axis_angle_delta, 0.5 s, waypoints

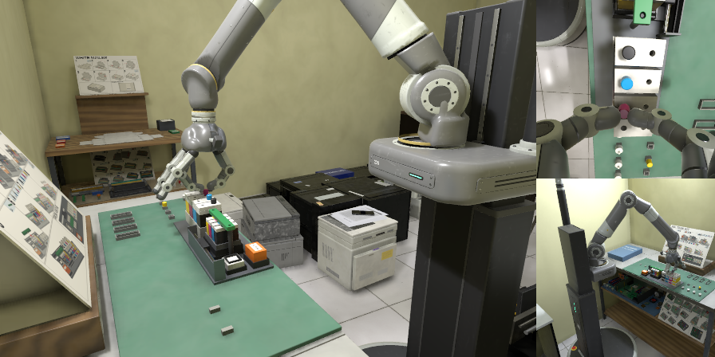R 519 -269 109, 7 4 -100, 99 13 7, 7, tips 0 -18 158, 30 116 164, 0 12 160, -30 116 164. Camera 650 628 394, -31 -91 -28, -94 33 -3

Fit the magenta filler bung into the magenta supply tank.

position: 0.3 0.1 -0.4; rotation: -0.42 0.91 0.01 6.3; gripper: 0.0; thumb: 0.0 0.6 -0.3; index: 0.0 -1.0 0.7; middle: 0.0 -0.9 -0.4; ring: 0.0 -1.0 0.6
